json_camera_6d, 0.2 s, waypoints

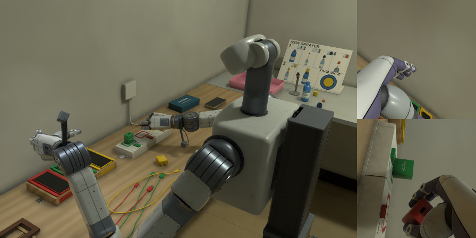R -149 34 1755, -64 6 76, -77 -5 -64, 28, tips 16 23 124, 24 63 124, 3 70 125, -10 43 56, -22 42 51. L -358 42 1131, 4 -24 97, 100 -6 -6, 96, tips 15 12 123, 21 -106 124, 4 -106 125, -13 -107 122, -28 -104 102. Base. Camera 894, 5 -90 -44
{"right": {"position": [-0.149, 0.034, 1.755], "rotation": [0.000, 0.997, -0.082, -0.767, -0.053, -0.640], "gripper": 0.028, "thumb": [0.016, 0.023, 0.124], "index": [0.024, 0.063, 0.124], "middle": [0.003, 0.070, 0.125], "ring": [-0.010, 0.043, 0.056], "little": [-0.022, 0.042, 0.051]}, "left": {"position": [-0.358, 0.042, 1.131], "rotation": [-0.069, -0.969, -0.238, 0.997, -0.056, -0.060], "gripper": 0.096, "thumb": [0.015, 0.012, 0.123], "index": [0.021, -0.106, 0.124], "middle": [0.004, -0.106, 0.125], "ring": [-0.013, -0.107, 0.122], "little": [-0.028, -0.104, 0.102]}, "base": [0.000, 0.000, 0.000]}

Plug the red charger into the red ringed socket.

{"right": {"position": [-0.153, 0.029, 1.755], "rotation": [-0.209, 0.940, -0.270, -0.832, -0.316, -0.456], "gripper": 0.014, "thumb": [0.018, 0.062, 0.108], "index": [0.021, 0.050, 0.119], "middle": [0.005, 0.044, 0.113], "ring": [-0.010, 0.043, 0.056], "little": [-0.021, 0.042, 0.051]}, "left": {"position": [-0.358, 0.041, 1.131], "rotation": [-0.068, -0.969, -0.238, 0.997, -0.056, -0.060], "gripper": 0.096, "thumb": [0.015, 0.012, 0.123], "index": [0.021, -0.106, 0.124], "middle": [0.004, -0.106, 0.125], "ring": [-0.013, -0.107, 0.122], "little": [-0.028, -0.104, 0.102]}, "base": [0.000, 0.000, 0.001]}
